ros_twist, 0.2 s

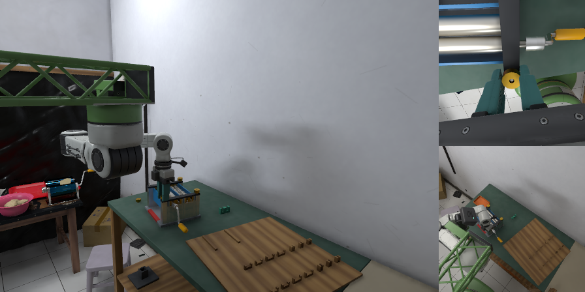R 588 152 132, -1 0 -100, -9 -100 0, 25. Base. Camera -2 -701 569, 72 67 -21, 69 -73 4

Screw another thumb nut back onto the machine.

twist: {linear: {x: -0.001, y: 0.002, z: -0.001}, angular: {x: 0.00, y: 0.00, z: -0.13}}
gripper: {position: 0.040}
cmd_vel: {linear: {x: 0.000, y: 0.000}, angular: {z: 0.00}}
